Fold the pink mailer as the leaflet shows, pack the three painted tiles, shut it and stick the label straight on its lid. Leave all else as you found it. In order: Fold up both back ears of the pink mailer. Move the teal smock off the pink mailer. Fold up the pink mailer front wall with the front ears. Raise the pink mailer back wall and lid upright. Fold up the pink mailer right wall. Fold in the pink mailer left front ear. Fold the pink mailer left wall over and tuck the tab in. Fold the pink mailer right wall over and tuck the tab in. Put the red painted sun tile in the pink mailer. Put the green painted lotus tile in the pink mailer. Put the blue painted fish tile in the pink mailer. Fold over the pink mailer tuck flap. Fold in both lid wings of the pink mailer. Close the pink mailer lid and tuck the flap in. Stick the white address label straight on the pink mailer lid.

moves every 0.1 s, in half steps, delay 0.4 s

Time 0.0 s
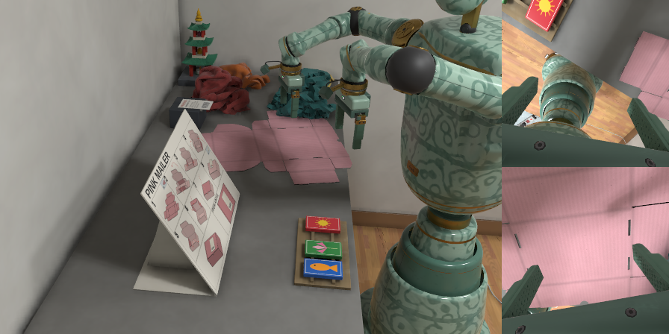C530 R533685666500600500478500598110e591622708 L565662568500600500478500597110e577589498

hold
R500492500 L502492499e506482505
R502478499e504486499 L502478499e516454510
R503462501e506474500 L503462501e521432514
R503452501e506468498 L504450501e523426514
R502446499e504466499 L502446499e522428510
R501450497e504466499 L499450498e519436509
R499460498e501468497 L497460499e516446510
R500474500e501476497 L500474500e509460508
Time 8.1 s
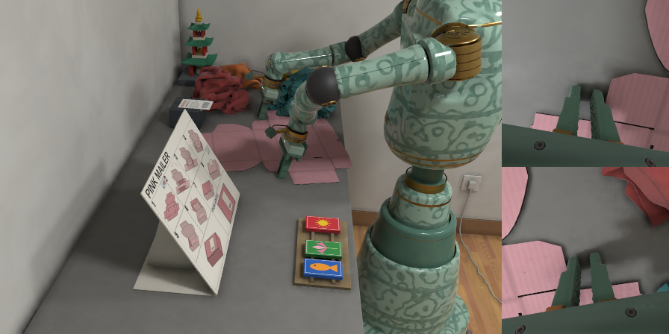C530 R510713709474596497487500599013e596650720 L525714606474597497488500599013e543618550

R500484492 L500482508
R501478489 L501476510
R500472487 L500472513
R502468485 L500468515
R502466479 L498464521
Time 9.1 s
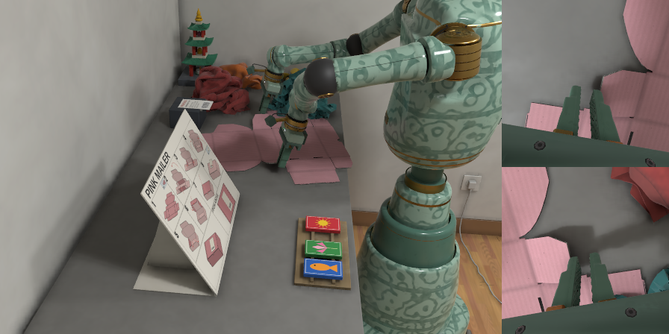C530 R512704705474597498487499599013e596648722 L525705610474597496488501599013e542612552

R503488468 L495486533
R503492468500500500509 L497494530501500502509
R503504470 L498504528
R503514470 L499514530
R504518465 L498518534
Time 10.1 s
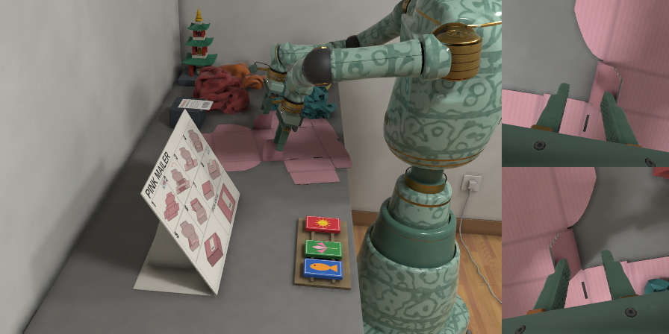C530 R513700688474597497488500599039e594650717 L523701627474597497488500599040e543613567

R502528487 L500528513
R501526491 L500526508
R503522495 L499522504
R503516497 L501516502e505506509
R502508499 L500510500
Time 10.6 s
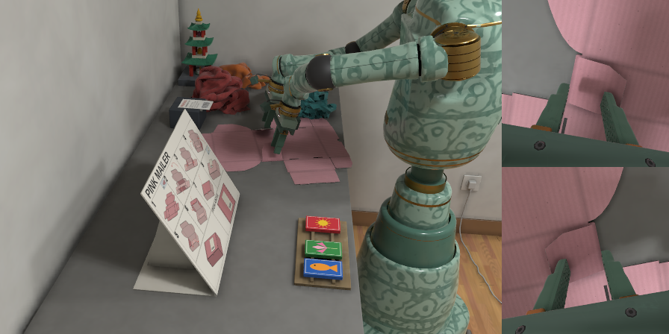C530 R514708681475597497488500599040e594654713 L522709635474597497488500599040e547621575

L500510500
R502508499
hold
hold
R502486499 L500488500
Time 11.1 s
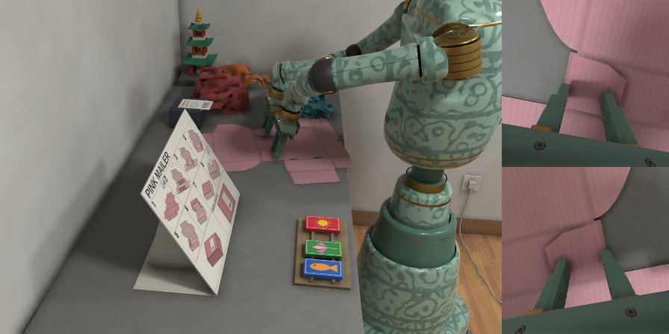C530 R515711680474596497488500599039e594655712 L522712636474596497488499599039e548622576

R502452499 L500454500
R498422501 L500422500
R500414500500500500506 L502412499500500500506
R495426518500500494500 L500428481500500494500
R487450546501500483500 L499450454501500483500
R486470544502500485500 L498472453501500483500
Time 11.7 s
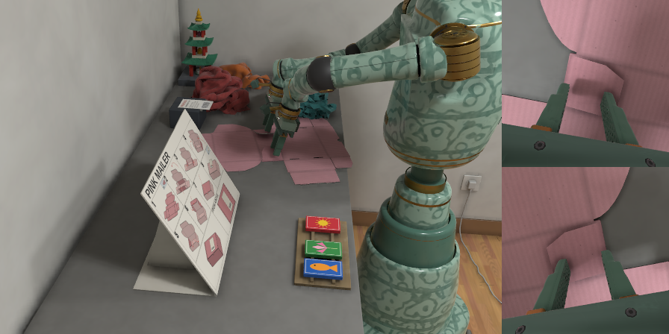C530 R515705680474597497488500599040e593653714 L521705636474596497488499599040e545616574

R494486521502500493500 L499488475
R502496506501500497500
hold
hold
hold
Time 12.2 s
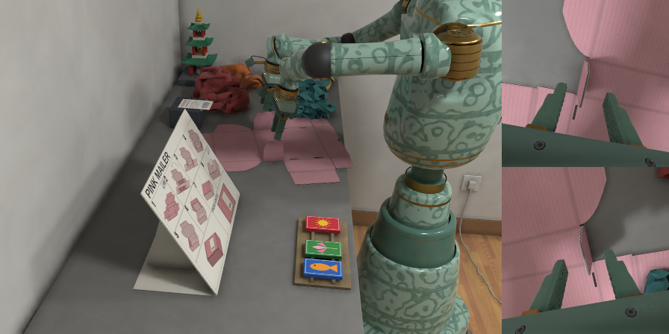C530 R512690687482598498488500599046e588646717 L521692628482598498488499599046e542608564

hold
L501498497
hold
hold
R500504500 L500504500
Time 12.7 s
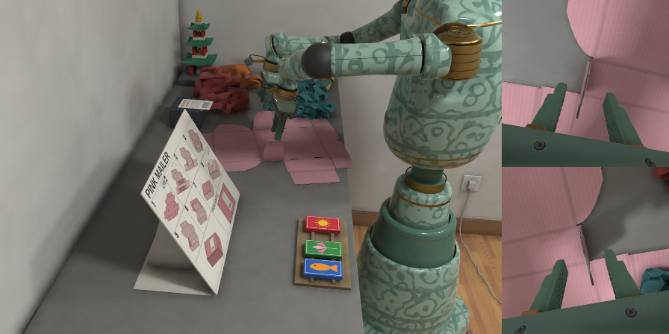C530 R513690687483599498488500599046e588646717 L521691628483598498488500599046e542608564

R499528498 L498528501
R498552494 L496552501
R496562493 L496564501500498500500
R496558495 L496560499e510536518
R499534496 L498536501500500500500
R501510497
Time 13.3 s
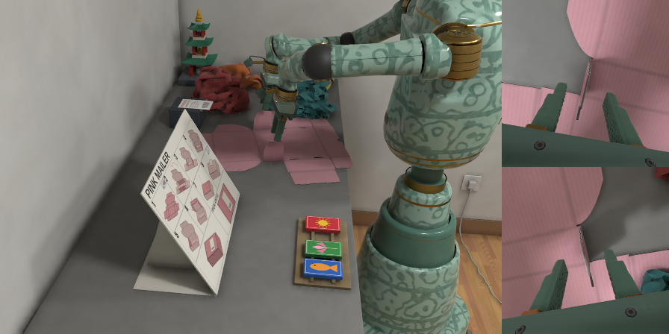C530 R513695687483599498488500599046e588648715 L521695628483598498488500599046e543612565

hold
R500500500500502500460 L500498500500500500460
R500500500500502500460 L500500500500500500460
R500498500500500500470 L502500499500500500460
L502500499500500500485
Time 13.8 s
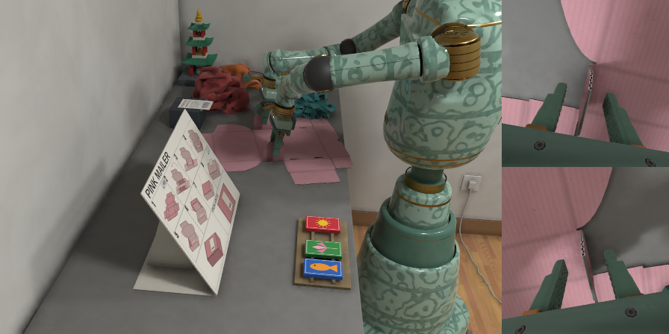C530 R512705686483599498488500599046e589650712 L520706629483599498487500599046e544617567

hold
L500498500
hold
hold
hold
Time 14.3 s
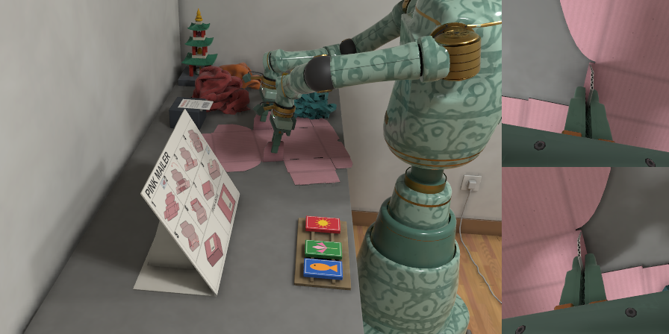C530 R512705686483599498488500599002e589650712 L520706628483599497488500599003e544617567

hold
R502498499
L501498502
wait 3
R500500492498502501500 L496498493
R499500482498504501500 L488498483500502500500
R495498470500506500500 L480498470500506500500
R493498464500508500500 L477500465502506499500
R492498469 L480500469502504499500
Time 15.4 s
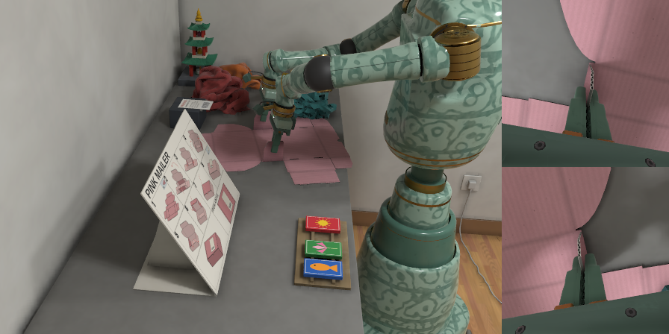C530 R512704686483599498488500599002e589650712 L520705628483599497488501599002e544617567

R495498476499504503500 L487500477500502500500
R498498488 L493498490
L499498496
hold
hold
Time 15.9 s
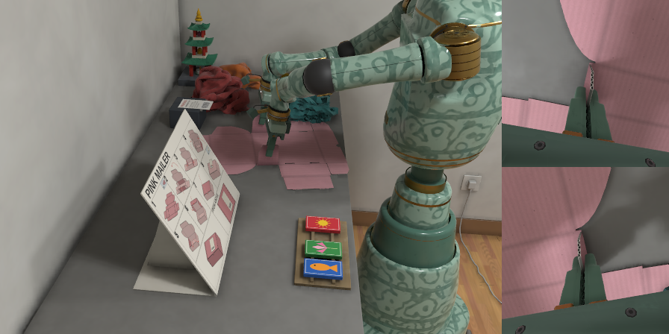C530 R510705678483599500494499600002e586651707 L515706621483599499494500600002e543617560

hold
hold
hold
hold
hold
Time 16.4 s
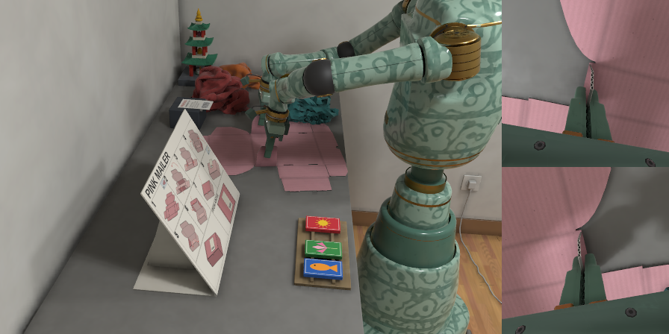C530 R510705678483599499495500600002e585651707 L515705620483598499494500600002e543617560

hold
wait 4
R502496499500500500534
R502492499
R500492500
R500492500
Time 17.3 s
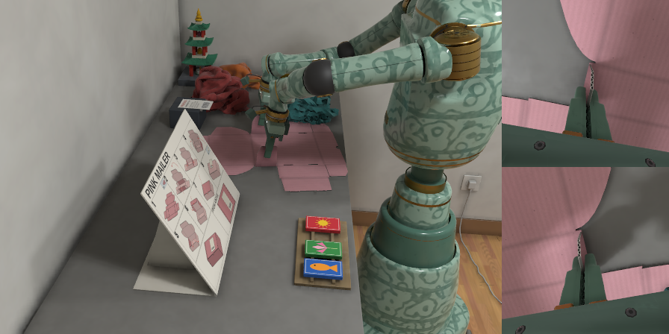C530 R510705678483599499495500600002e585651707 L515705620483598499494500600002e543617560

R500492500
R500488500
R500464500
R504440501500500500540
R521440502500492500500
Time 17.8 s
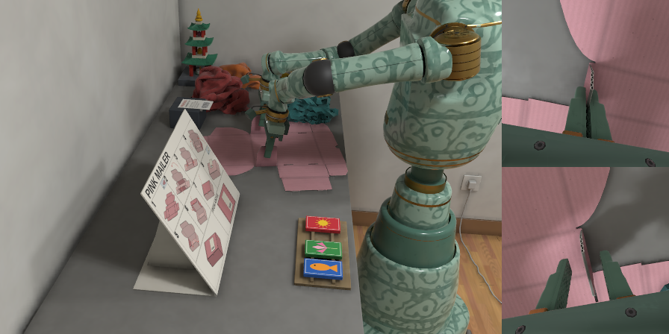C530 R510703677483599499494500600036e585651707 L515705620483599499494500600002e543617560

R537452505501482497500
R544474505503472497500
R544490505503466497500
R544498505503464495500
R544500505505462494500
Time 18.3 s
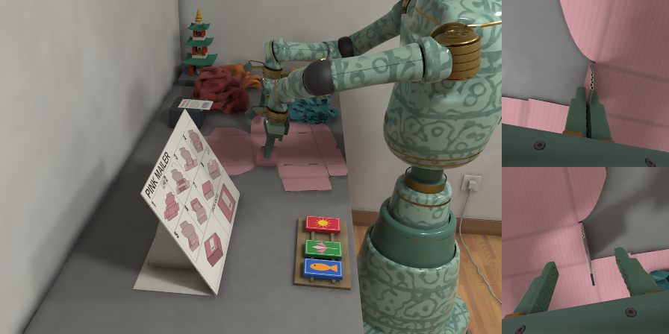C530 R514690678483599499488499599076e586647713 L515705620483599499494500600002e543617560

R544500505505462494500
R541498504503462495500e522502518
R541498504503464497500
R542498506503464497500
R542500506503464495500
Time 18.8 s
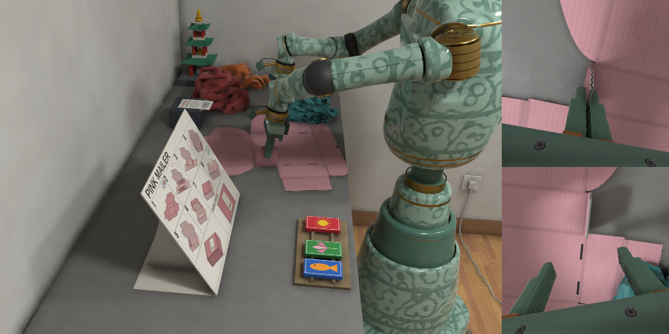C530 R525689680487599497455497589076e592647720 L515705620483599499494500600002e543617560

R542502506503464495500
R542504508503464497500
R542508508505464496500
R538510509505464496500
R538514509503464495500e526504511
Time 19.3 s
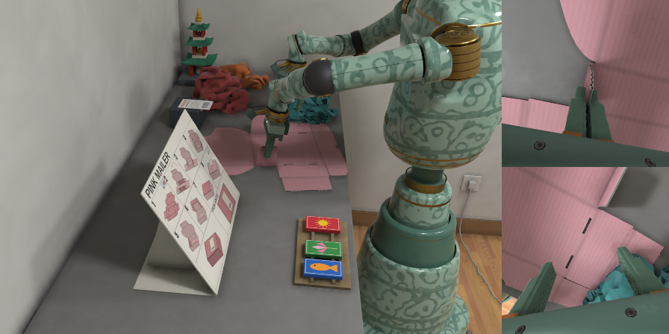C530 R537689681491600496427496568076e599646726 L515705620483599499494500600002e543617560

R538516509503464495500e528506508
R537516512503464497500e528502510
R537514512503464497500e527500513
R537516512503464497500
R536516510503462497500
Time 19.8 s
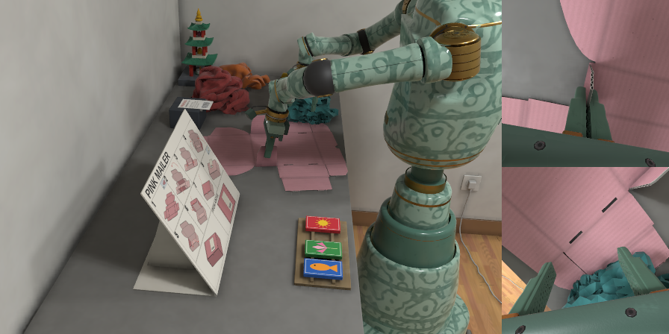C530 R547692684496600497408497539076e606646730 L515705620483599499494500600002e543617560

R536520510503464497500
R533544511503476497500
R529566512501488497500
R518564511502494499500
R505550511
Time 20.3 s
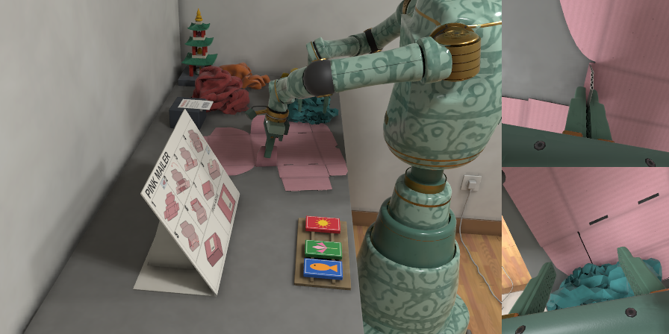C530 R557697687499600499400499504076e614646733 L515705620483599499494500600002e543617560

R496528520e513508496
R492508534e512496505
R491500540
R491498540
R491498540
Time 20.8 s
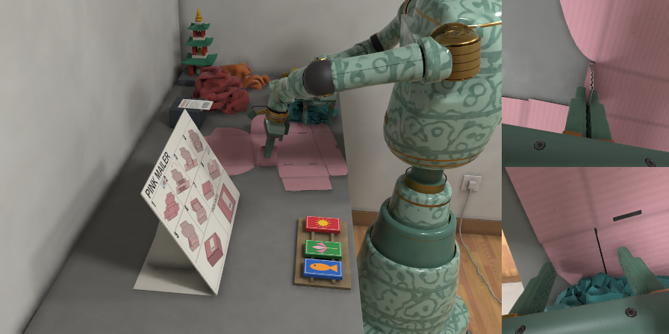C530 R560711691500600500400500498076e620650731 L515705620483599499494500600002e543617559

R492498536
R494498523
hold
hold
hold
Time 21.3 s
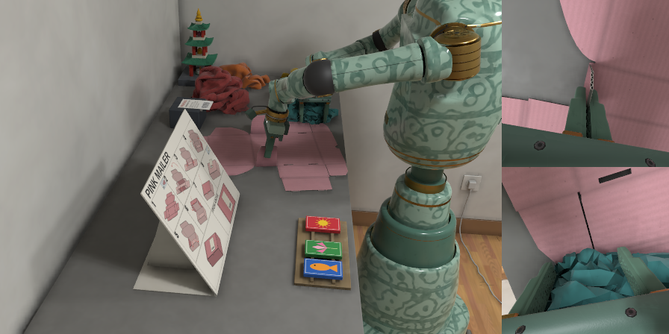C530 R558711702500600500400500498076e622647734 L515705620483599499493500600002e543617560

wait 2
R499500504 L493500490500502500500
R499500509 L485500478500506500500
R497500511 L479498465500508500500
R498500513 L474498456498510501500
R499498511 L469498455498510501500
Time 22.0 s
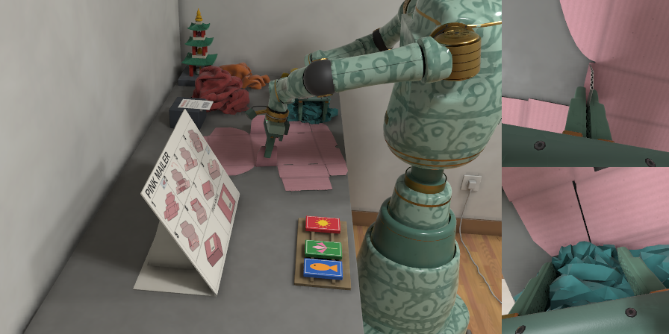C530 R558711703500600500400500498076e622646735 L514705619483599499494500600002e543617559

R499500511 L469500453498512501500
L470500449498512501500
R502506514504502499497 L464502438492514502500
R502504514504504499490 L464504436490514503500
L470502449494514502500
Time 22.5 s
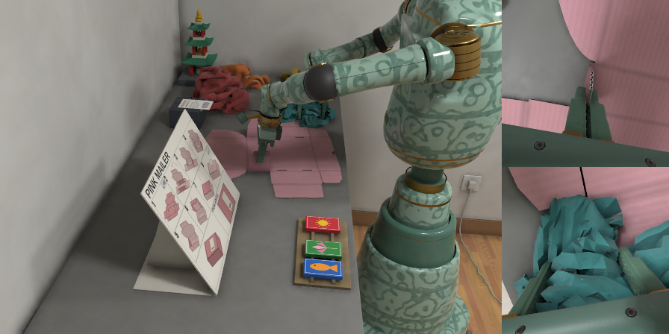C530 R557711705499600499400499497077e622645736 L507705610484599503501497600003e543617550

R502502508503504497509 L473500452492514502500
L479500460
R503504510 L489502476492508502500
hold
L497500490
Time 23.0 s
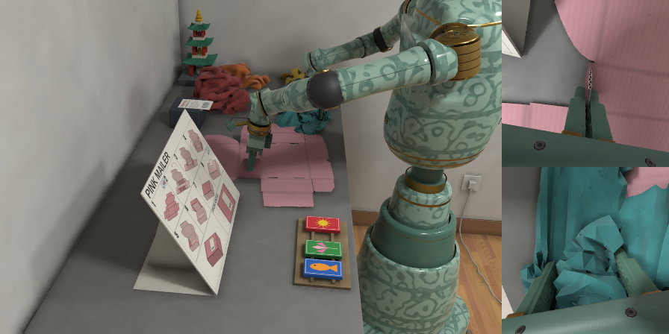C530 R556711705499600499400499497069e622645736 L500705598484599505510497599003e544618542

hold
hold
hold
hold
hold
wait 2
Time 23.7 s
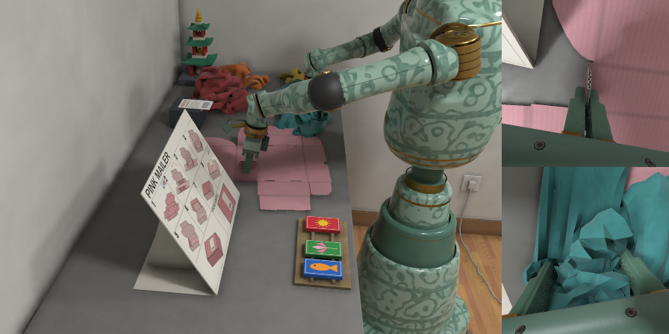C530 R556711706499600499400499497076e622645736 L498705596484599504511497599004e544618541

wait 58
R504504505501502497490
R504504505501502497490
R502506506502502499490
R504506505504502499490
R504504507503502497490
R504506507501502497490
R504506505501504497490
R506506505503502497490
R506506505503502497490
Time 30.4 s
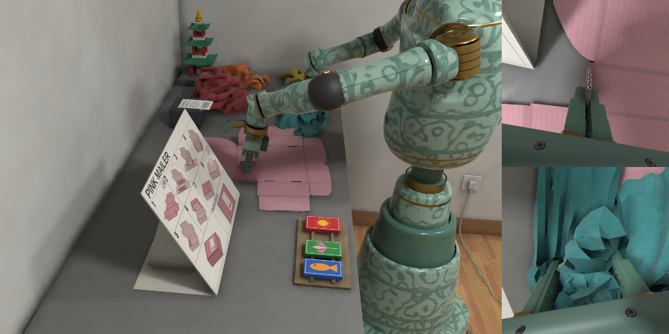C530 R556711706499600500400499497055e622645736 L498705596484599504511498599003e544618541

R506506506501502497490
R506506506501502497490
R506506506501502496490
R506506506503500495490
R504508507503500497490
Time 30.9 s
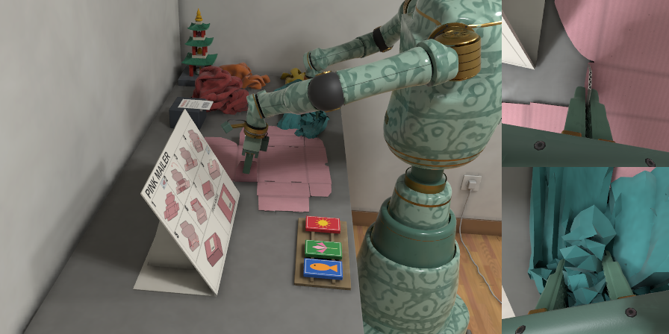C530 R556710706498600500400498498030e622645736 L498705596484599504511498599003e544618541

R504508505503502497490
R506508506503502497492
R506508506501500497492
R506510506501500497493
R508510506503500497493
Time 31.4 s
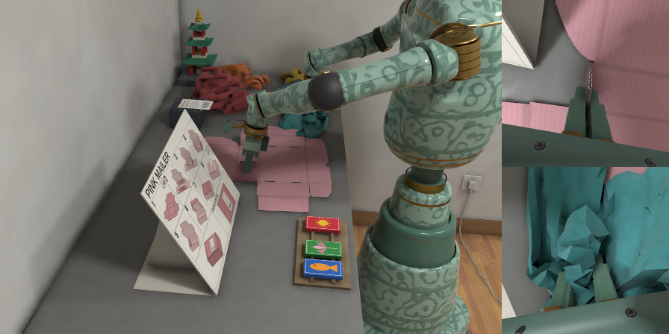C530 R556710706499600499400499498016e622645736 L498705596484599504511498599003e544618541

R508508506503500497494
hold
R506510506
hold
hold
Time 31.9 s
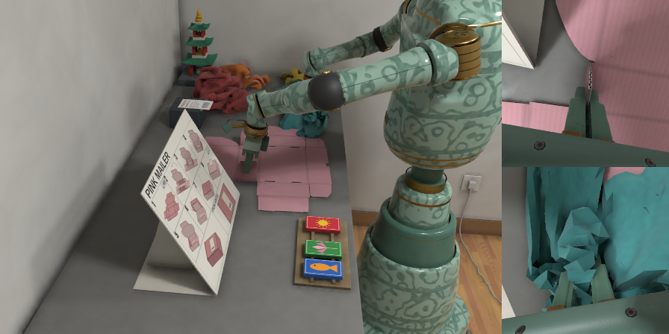C530 R556710706499600499400499497013e622645736 L498705596484599504511498599003e544618541

hold
R502504493
R495496476
R488490462
R485486457
R484484455
R486482454
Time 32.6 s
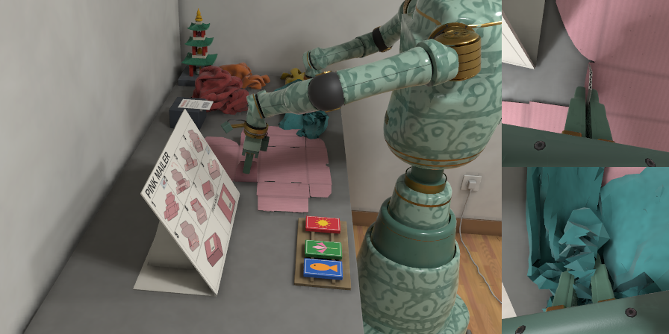C530 R555709703499600500400499498012e620646735 L498705596483599503511499599003e544618541

R490486468
R496494487
R499498496
hold
hold
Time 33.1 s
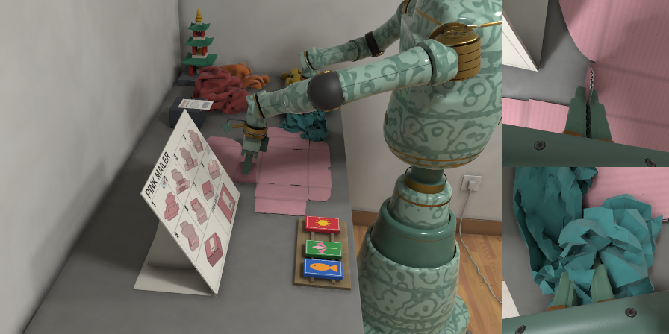C530 R552705693500600501400500498012e613648731 L498705595483599502513500599002e544618541

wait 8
L502496499500502500534
L503494501e496490501
L500492500
L500492500
L500492500
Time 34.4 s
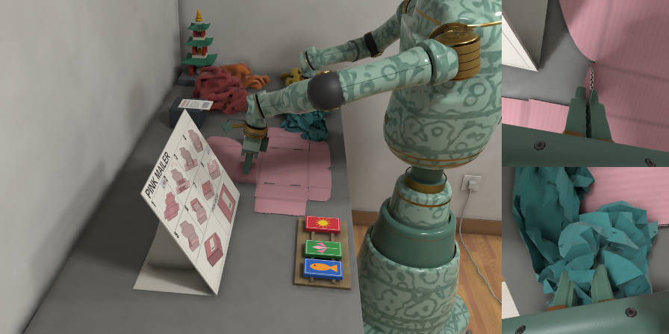C530 R551705692500600500400500498012e613649730 L498705595483599502513500599008e544618541

L502488499
L502468499
L503448501500500500540
L512438513500506500540
L524442524500512500540
